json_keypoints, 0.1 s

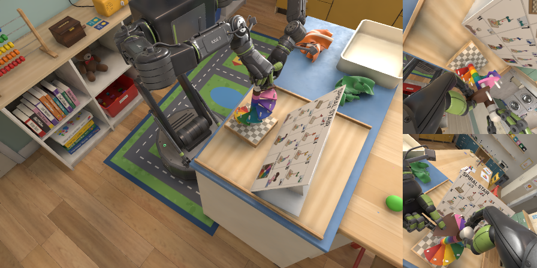R 420 40 1036, 0 0 -100, 97 26 0, 22, tips 14 27 124, 23 64 125, 7 65 125, -9 40 59, -21 40 54. L 396 102 985, 4 -100 0, 0 0 100, 2, tips 15 -36 125, 25 -52 126, 7 -53 124, -10 -43 56, -22 -42 51. Base. Camera 786 -518 1713, -43 33 -84, 67 74 -6
{"right": {"points": [419.7, 40.4, 1155.5, 399.1, 34.8, 1035.5, 440.0, 45.7, 1035.5], "thumb": [14.2, 27.4, 124.3], "index": [23.4, 64.3, 125.3], "middle": [7.1, 65.3, 125.1], "ring": [-9.5, 40.2, 59.5], "little": [-21.2, 39.8, 54.1]}, "left": {"points": [390.8, 222.0, 985.1, 395.7, 102.1, 995.9, 395.7, 102.1, 974.0], "thumb": [15.2, -35.6, 124.8], "index": [24.7, -52.1, 126.2], "middle": [6.9, -53.0, 124.0], "ring": [-9.7, -42.9, 56.1], "little": [-21.6, -41.9, 50.6]}, "base": [0.0, 0.0, 0.000]}

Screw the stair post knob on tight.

{"right": {"points": [418.4, 40.3, 1154.1, 405.4, 39.0, 1034.0, 432.7, 41.9, 1034.2], "thumb": [20.1, 66.3, 106.3], "index": [20.4, 44.3, 117.5], "middle": [5.7, 45.2, 116.1], "ring": [-9.5, 41.1, 57.5], "little": [-21.2, 40.8, 52.1]}, "left": {"points": [390.8, 221.9, 985.5, 395.6, 102.0, 995.5, 395.6, 102.0, 975.5], "thumb": [16.9, -52.8, 118.9], "index": [22.1, -44.0, 123.0], "middle": [6.2, -48.0, 121.3], "ring": [-10.0, -42.4, 55.9], "little": [-21.1, -41.5, 50.8]}}
